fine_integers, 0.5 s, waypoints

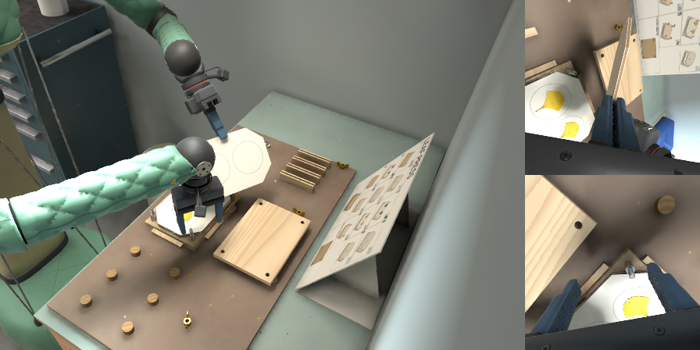R 737 66 99, 0 0 -100, -57 -82 0, 80. L 681 246 227, 63 -16 -76, 65 -42 63, 3. Base. Camera 1178 -439 888, -35 64 -69, 86 51 3
73733,6595,9931,29923,-9441,19,8040,68062,24597,22722,21989,13010,6697,291,0,0,0

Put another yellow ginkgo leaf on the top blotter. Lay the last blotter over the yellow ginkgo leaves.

80293,4215,9521,26915,-16231,-26,8040,60536,15943,19020,17262,16068,8381,0,-9,0,1
